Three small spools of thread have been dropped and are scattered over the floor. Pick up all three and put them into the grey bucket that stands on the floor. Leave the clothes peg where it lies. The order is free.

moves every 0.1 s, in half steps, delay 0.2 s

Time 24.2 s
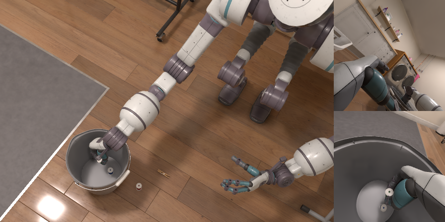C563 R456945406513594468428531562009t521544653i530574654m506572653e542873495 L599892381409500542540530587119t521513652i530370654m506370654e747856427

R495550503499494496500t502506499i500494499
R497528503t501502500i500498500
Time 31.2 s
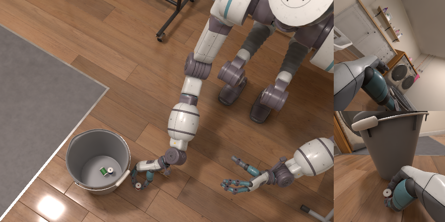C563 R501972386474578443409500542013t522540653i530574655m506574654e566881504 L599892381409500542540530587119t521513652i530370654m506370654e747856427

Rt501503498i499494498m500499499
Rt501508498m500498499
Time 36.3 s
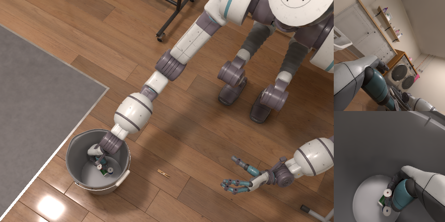C563 R454962406520593468425535556011t521541653i530573655m506571653e533868495 L599892381409500542540530587119t521513652i530370654m506370654e747856427

Rt500499500i500501500m500502500
Rt500497500i500503500m500504500
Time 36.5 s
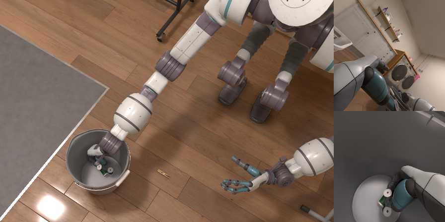C563 R454962406520593468425535556013t521540653i530574655m506572653e533868495 L599892381409500542540530587119t521513652i530370654m506370654e747856427

Rt501493500i500508499m500508500
Ri500507500m500508501
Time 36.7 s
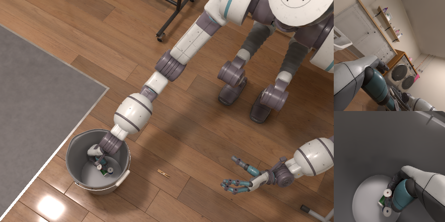C563 R454962406520593468425535556014t521540652i530575655m506573653e533868495 L599892381409500542540530587119t521513652i530370654m506370654e747856427

Rt500497500
Rt500500501
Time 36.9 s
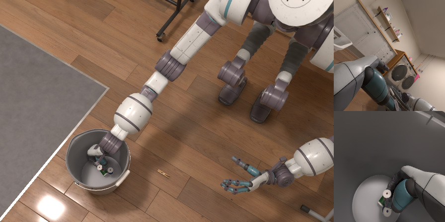C563 R454962406519593468425535556020t521537652i530578654m506576653e533868495 L599892381409500542540530587119t521513652i530370654m506370654e747856427

hold
R500498500t500499500i500501500m500502500
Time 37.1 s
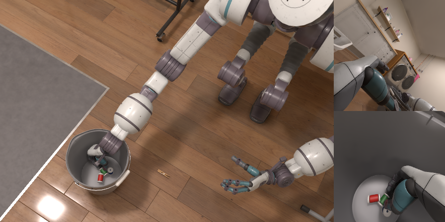C563 R454962406519593468425535556028t521533652i530582654m506581654e533868495 L599892381409500542540530587119t521513652i530370654m506370654e747856427

R504482499499500502500t500495500i500505500m500506500
R506462500497498505500t500492500i500508500m500508500
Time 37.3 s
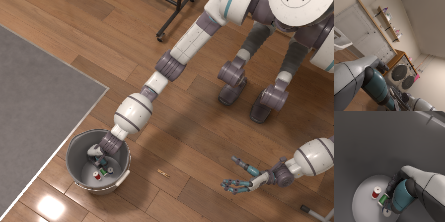C563 R454962406519593468425535556028t521534653i530582655m506582654e533868495 L599892381409500542540530587119t521513652i530370654m506370654e747856427

R511440501496496507500
R513424503496496509500
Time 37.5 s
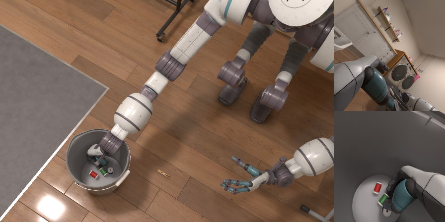C563 R454961406519593468425535556031t521533653i530584655m506584654e533869496 L599892381409500542540530587119t521513652i530370654m506370654e747856427

R519410503493494514500i500501500e508510562
R522400506493492519500e508508570
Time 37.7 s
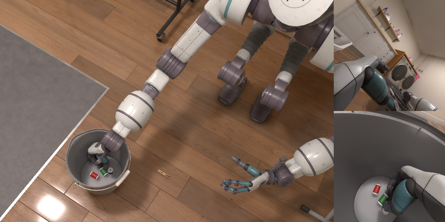C563 R455955406517593467423533554041t521527653i530589655m506589654e534870500 L599892381409500542540530587119t521513652i530370654m506370654e747856427

R524396512493490520500e509506574
R526394512492490523500t500499500i500501500m500501500e511504572
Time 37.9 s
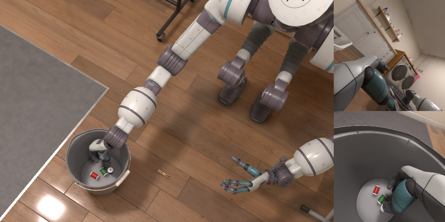C563 R456946406513593466420530553043t521526653i530590655m506590654e535871506 L599892381409500542540530587119t521513652i530370654m506370654e747856427

R529396515490488523500t500495500i500504500m500505500e511502572
R531398516490488523500t500492500i500508500m500508500e509498572
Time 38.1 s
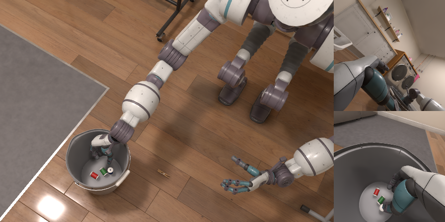C563 R459935407506593464417525549044t521526653i530590655m506590654e536872514 L599892381409500542540530587119t521513652i530370654m506370654e747856427

R532400520490488523500t500489500i500510500m500510500e508494570
R533400522490488525500t500489500i500511500m500511500e508492570
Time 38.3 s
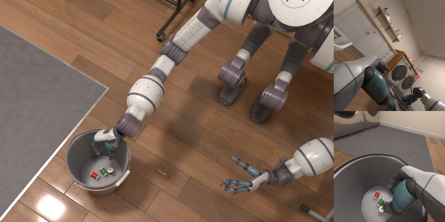C563 R461924409499592461413519545046t521525653i530592655m506591654e538872521 L599892381409500542540530587119t521513652i530370654m506370654e747856427

R538402527490488525500t500489500i500511500m500511500e510492570
R543406530490490523500t500491500i500509500m500509500e510490570
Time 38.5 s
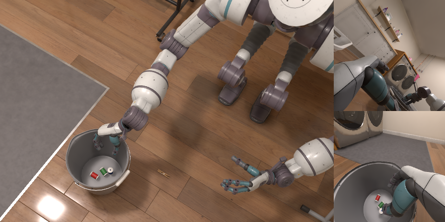C563 R464913411493590458410512541058t521519653i530598655m506598654e538871528 L599892381409500542540530587119t521513652i530370654m506370654e747856427

R549412535491490521500e513486571
R552416540493490519500e515484573
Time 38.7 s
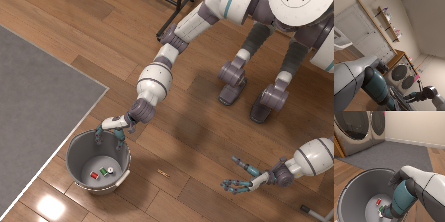C563 R468903413487588454407505537072t521512653i530605655m506605654e540871536 L599892381409500542540530587119t521513652i530370654m506370654e747856427

R551432542494492516500e518486568
R550450540495494512500e520488561
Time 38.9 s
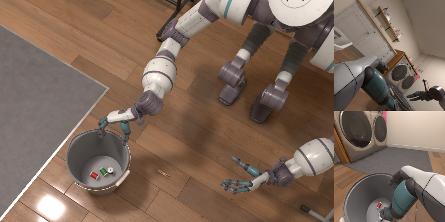C563 R472893417481585451406499534082t521507653i530609655m506609654e541869543 L599892381409500542540530587119t521513652i530370654m506370654e747856427

R540468535496496509500e519490549
R532480527e516492537
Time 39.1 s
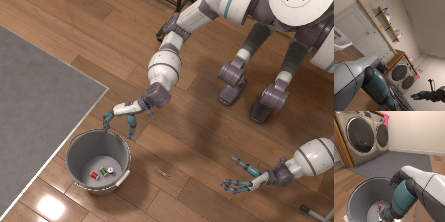C563 R478885421478583449405494531083t521507653i530610655m506610654e543868550 L599892381409500542540530587119t521513652i530370654m506370654e747856427

R519492516499500502500
hold
